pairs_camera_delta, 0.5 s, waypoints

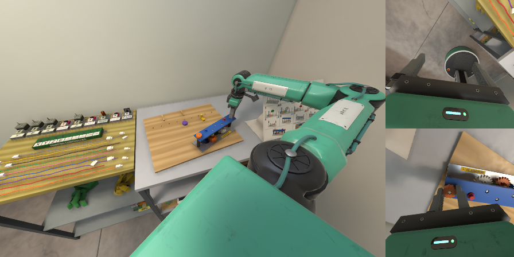R 231 -82 755, 0 72 69, -51 60 -62, 29. L -554 199 247, 0 72 69, 70 -50 52, 110. Base. Head -46 44. Camera 582, 0 -72 -70

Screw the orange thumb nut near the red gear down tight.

R: position x=+0 y=+1 z=+0 rotation rx=-0.1 ry=-1.0 rz=-1.0 grip=+10 | L: position x=+0 y=+0 z=+0 rotation rx=+0.1 ry=+0.0 rz=+0.0 | base forward=+0 left=+0 turn_left=+0.0
